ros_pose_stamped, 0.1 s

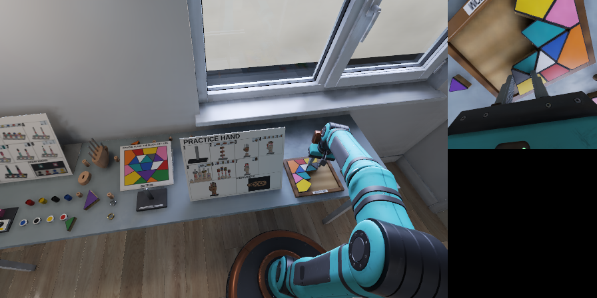R 409 -335 36, 0 0 -100, 61 79 0, 34. Camera 140 298 898, 51 -26 -82, -45 -89 1
pose: {position: {x: 0.4093, y: -0.3353, z: 0.0359}, orientation: {x: -0.323, y: -0.946, z: 0.000, w: 0.001}}
gripper: {position: 0.0344}

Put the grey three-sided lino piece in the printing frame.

pose: {position: {x: 0.4094, y: -0.3353, z: 0.0359}, orientation: {x: -0.323, y: -0.946, z: 0.000, w: 0.000}}
gripper: {position: 0.0494}
